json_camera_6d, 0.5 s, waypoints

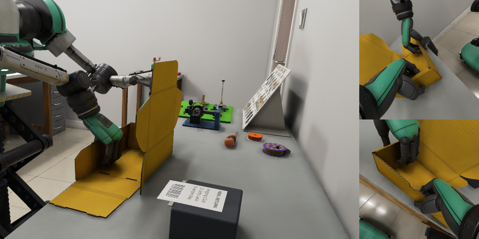R -202 107 818, -22 89 40, 96 27 -5, 0, tips 16 39 124, 21 52 123, 4 50 123, -12 48 120, -28 53 109. L -108 61 926, -7 97 22, 29 -20 94, 21, tips 16 -30 121, 20 -63 123, 4 -69 123, -12 -72 122, -28 -74 109. Base. Camera 344, 8 -96 -26
{"right": {"position": [-0.202, 0.107, 0.818], "rotation": [0.154, -0.376, 0.914, 0.962, 0.266, -0.053], "gripper": 0.000, "thumb": [0.016, 0.039, 0.124], "index": [0.021, 0.052, 0.123], "middle": [0.004, 0.050, 0.123], "ring": [-0.012, 0.048, 0.120], "little": [-0.028, 0.053, 0.109]}, "left": {"position": [-0.108, 0.061, 0.926], "rotation": [-0.955, -0.126, 0.268, 0.289, -0.197, 0.937], "gripper": 0.021, "thumb": [0.016, -0.030, 0.121], "index": [0.020, -0.063, 0.123], "middle": [0.004, -0.069, 0.123], "ring": [-0.012, -0.072, 0.122], "little": [-0.028, -0.074, 0.109]}, "base": [0.000, 0.000, 0.000]}

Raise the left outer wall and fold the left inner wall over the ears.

{"right": {"position": [-0.205, 0.118, 0.821], "rotation": [0.158, -0.374, 0.914, 0.958, 0.282, -0.050], "gripper": 0.000, "thumb": [0.020, 0.075, 0.104], "index": [0.020, 0.038, 0.116], "middle": [0.005, 0.043, 0.120], "ring": [-0.012, 0.047, 0.120], "little": [-0.028, 0.053, 0.109]}, "left": {"position": [-0.109, 0.081, 0.930], "rotation": [-0.953, -0.140, 0.269, 0.299, -0.286, 0.910], "gripper": 0.000, "thumb": [0.019, -0.057, 0.111], "index": [0.020, -0.054, 0.121], "middle": [0.004, -0.063, 0.122], "ring": [-0.012, -0.068, 0.122], "little": [-0.028, -0.070, 0.109]}, "base": [0.000, 0.000, 0.000]}
